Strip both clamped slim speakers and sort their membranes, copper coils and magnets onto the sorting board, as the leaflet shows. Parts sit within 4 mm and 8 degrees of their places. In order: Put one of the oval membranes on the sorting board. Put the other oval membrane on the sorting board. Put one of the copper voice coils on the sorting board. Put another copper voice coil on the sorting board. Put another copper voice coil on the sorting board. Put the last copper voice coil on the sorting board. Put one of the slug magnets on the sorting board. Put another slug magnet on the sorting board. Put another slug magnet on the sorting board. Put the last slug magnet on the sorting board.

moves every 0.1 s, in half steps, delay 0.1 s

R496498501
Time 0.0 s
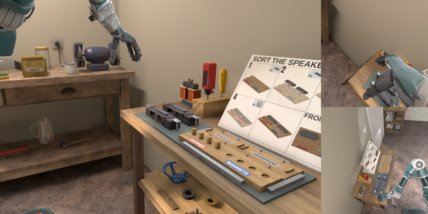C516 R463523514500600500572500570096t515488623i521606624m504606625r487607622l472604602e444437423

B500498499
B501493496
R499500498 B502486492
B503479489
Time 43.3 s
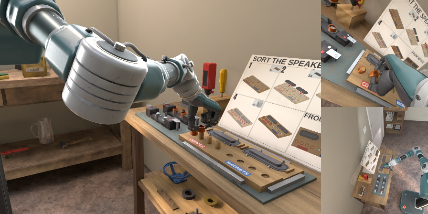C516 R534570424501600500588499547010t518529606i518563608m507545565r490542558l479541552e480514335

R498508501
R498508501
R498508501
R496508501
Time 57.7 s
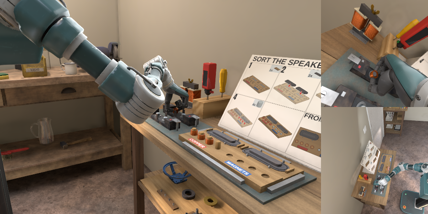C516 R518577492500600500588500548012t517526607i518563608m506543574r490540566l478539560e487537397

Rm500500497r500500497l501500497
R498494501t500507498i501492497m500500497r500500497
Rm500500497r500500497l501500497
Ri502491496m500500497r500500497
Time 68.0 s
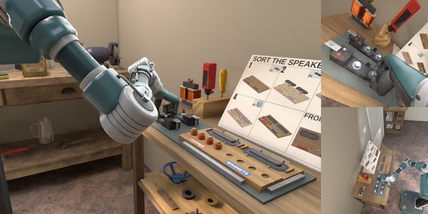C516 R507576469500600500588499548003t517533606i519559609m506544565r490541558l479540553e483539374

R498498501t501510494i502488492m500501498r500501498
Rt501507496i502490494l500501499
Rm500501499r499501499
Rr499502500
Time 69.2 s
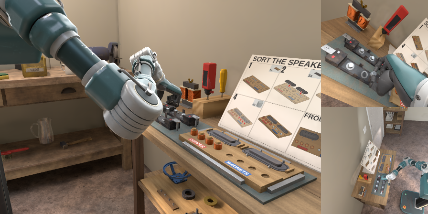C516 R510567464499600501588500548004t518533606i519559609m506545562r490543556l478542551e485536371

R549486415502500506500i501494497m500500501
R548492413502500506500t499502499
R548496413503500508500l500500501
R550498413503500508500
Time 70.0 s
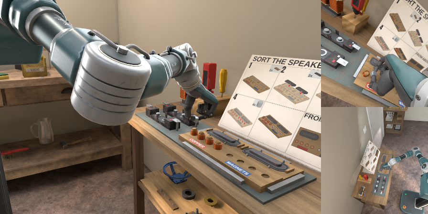C516 R531564426490599505588507548004t518533606i519559608m506545563r490543556l478542551e481515337

R548502413502500506500i501493496
R549506415502500506500t500504498i501492496
R546514420t500505497
R541522428503500501500t500506497i501491495
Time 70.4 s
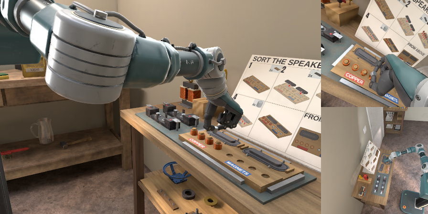C516 R542565407485599507587510548004t518533606i518559608m506545563r490543556l478542551e477505328

R528532446503500501500t500507497i502490495
R517536464t500507496
R509534482
R501528496
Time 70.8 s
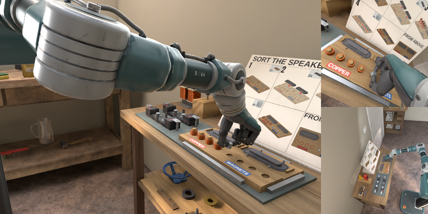C516 R548572396484598508587510548004t518533606i519559609m506545563r490543556l478542551e475503326

R496514501
hold
R498498501
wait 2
R497500499
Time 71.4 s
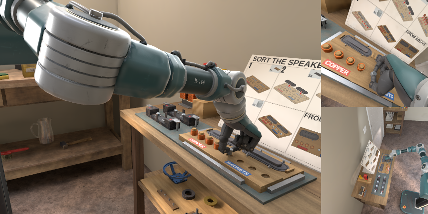C516 R549575396484598508587510548004t518533606i519559609m506545563r490543556l478542551e475504327

R499502498
R499504498
R498504501
R498504501
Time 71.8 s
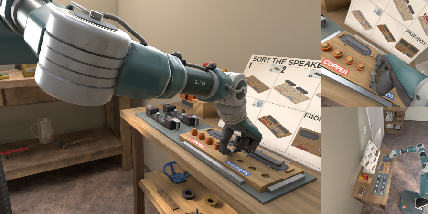C516 R549576395484598508587510548004t518533606i519559609m506545563r490543556l478542551e475505327

R498502501
R500500500
R500500500
R496500501497500492500
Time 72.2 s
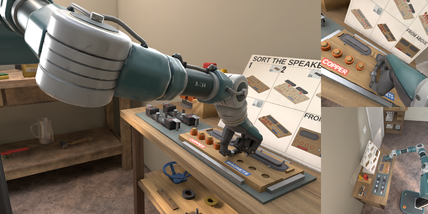C516 R549577395484598508587510548004t518533606i519559609m506545563r490543556l478542551e475505327

R494500502494500483500
R492500503494500477500
R492500503496500478500
R494498502497500486500
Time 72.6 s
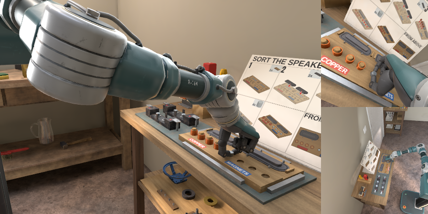C516 R549577395496600504588501548004t518533606i519559609m506545563r490543556l478542551e474504326

hold
hold
hold
Rt500504498i501495497
Rt501500500i500499500
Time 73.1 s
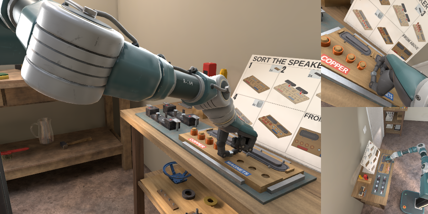C516 R549577395500600503588498548004t518533606i519559609m506545563r490543556l478542551e473504325

Rt500499500i500501500
Rt500498500i500501500
Rt500497499i500502499
Rt500497500i500502499
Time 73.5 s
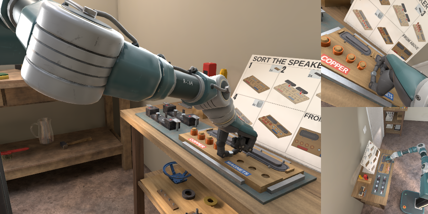C516 R549577395500600503588498548006t518532607i519560609m506545563r490543556l478542551e473504325

R496494501t499494501i499507499m500499504r500498503l500498502
R496482501t499497500i499505499m500500506r500499503l500499503
R495468504i499503500m500500506r500498506l501498506
R487456517t500501500m500500506r500499504
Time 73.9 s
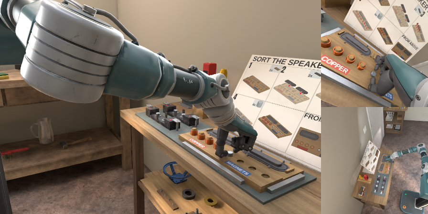C516 R549576395500600503588498548014t518526607i518566608m506544567r490542558l478540553e473503324

R475454536t500501500m500499505r500500504l500500503
R462464562r500500502l500500502
R452476580r500500502
R446486589498500501500m500500501r500500502
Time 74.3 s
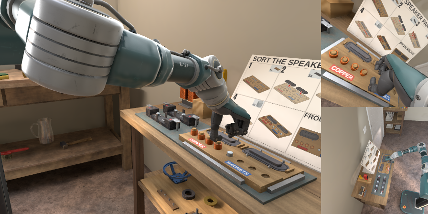C516 R543567405500600503588498548013t517527606i518567608m506544574r490541564l478539558e475505326

R445492591497500499500r500500502l501500501e521550541
R445496591r500499501
R447498591
R446500589
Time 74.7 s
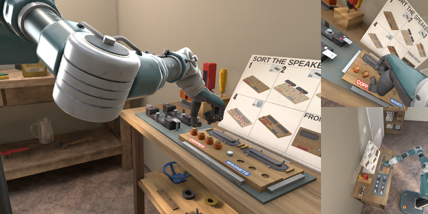C516 R534565423501600502588498548013t517527606i518567608m506544574r490541566l479539559e478513334

R445500591498500501500
R445498591
R445500591
R446500589
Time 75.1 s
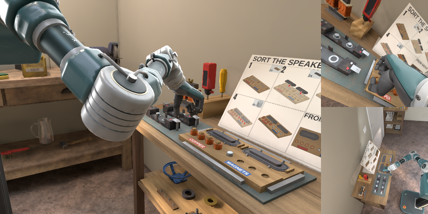C516 R522566442500600501588499548013t517527606i518567608m506544574r490540566l479539560e482527349

R446500589497500499500e512538589
R447500591e511532592
R447502591
R450508586
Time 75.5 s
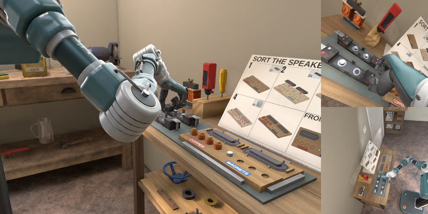C516 R511566462501600500588499548013t517527606i518567608m506544574r490540566l479539560e485536369

R453514578500502500500
R461522563
R470526547500500500500
R483528525
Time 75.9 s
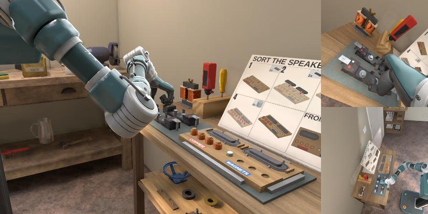C516 R502569479501600499588500547013t517527606i518567608m506544574r490540566l479539560e482542386

R493524509
R498516501
hold
hold
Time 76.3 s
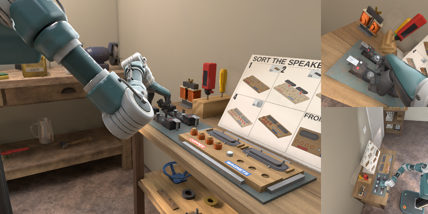C516 R500574482500600500588500547013t517527606i518567608m506544574r490540566l479539560e480544389

hold
R496504499
R496510499
R496514501e502498495
R498514501t500503500i500497500
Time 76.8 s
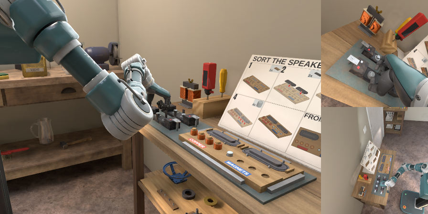C516 R500575482500600500588500547013t517527606i518567608m506544574r490540566l479539560e480544388

R498510501t500505500i500495500
R498508501i500495500
Rt500503500i500495500
Rt500499500i501495500
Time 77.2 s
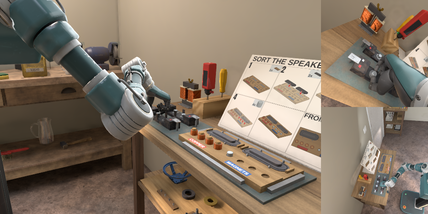C516 R500578482500600500588500547007t517531606i518562608m506544574r490540566l479539560e480544388

Rt500496500i501494500
Rt501502498i501496497
Rt501511495i502490493m500500497r500500498l500500498
Rt502518491i503485489r500500497
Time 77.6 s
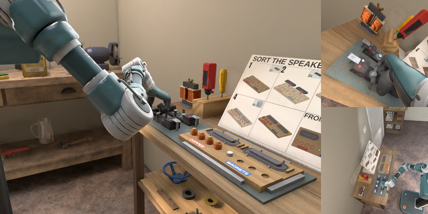C516 R500578482501600500588500547006t518530606i519558609m506544574r490540566l479539560e480544388

R496496499t502518491i504483489m500500497r500500497l501500497
R496494501t502519490i504481488m500500497r500500497
R496492501m500500497r500500497l501501498
Rm500500497r500500497l500500498
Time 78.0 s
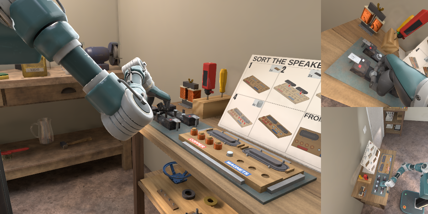C516 R500578482500600500588500547003t517533606i518559608m506544570r490540562l479539556e480544388

R496492501i504480486m500500497r500500497l500500498
R496490501
Rm500500497r500501497l500501498
R496492499
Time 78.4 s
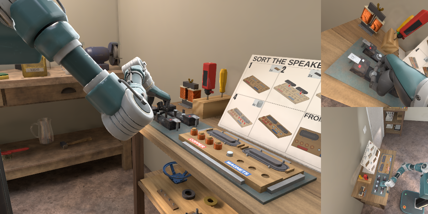C516 R500577482501600500588500547003t518533606i519559609m506544567r490540559l479539554e480544388

R500498500
R500498500m500501498r500501499l500501499
hold
hold
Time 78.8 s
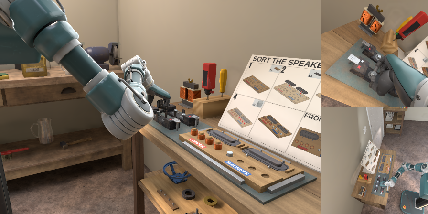C516 R500576482501600500588500547003t518533606i519559609m507544564r490541557l478541552e480544388

Rr500501499l500501499
hold
R498496501t502517490i503482487r499502499
R498484501t502514492i503484489
R499468498t501512493i502486491
R505456485501500502500t501511494i503487492
